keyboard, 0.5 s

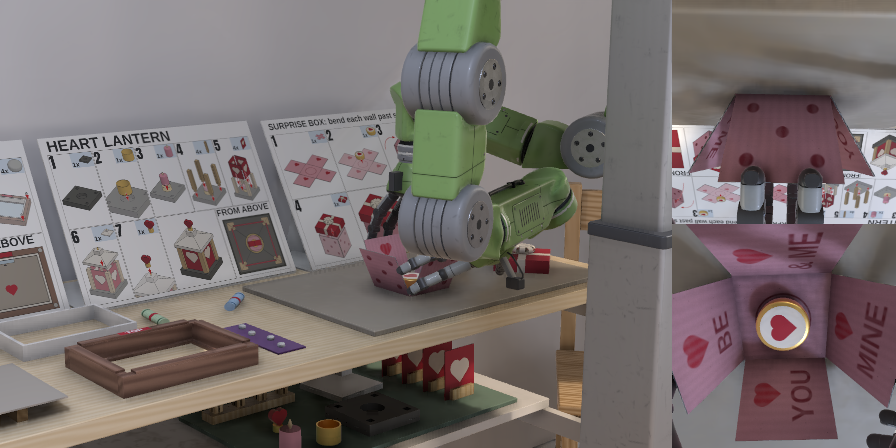R 131 426 1851, -1 100 0, 63 0 -77, 126, tips 18 -84 141, 18 86 139, -18 87 139, -18 -85 140. L 185 455 1784, -50 61 61, -77 0 -64, 126, tips 19 100 127, 18 -103 129, -18 -102 129, -18 101 129. Base. Camera 504, 0 20 98, 100 0 0

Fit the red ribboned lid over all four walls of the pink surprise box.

R> r8 x6 thumb 0 11 4 index 0 -15 4 middle 0 -17 5 ring 0 16 4 L> a12 f3 w15 i1 j1
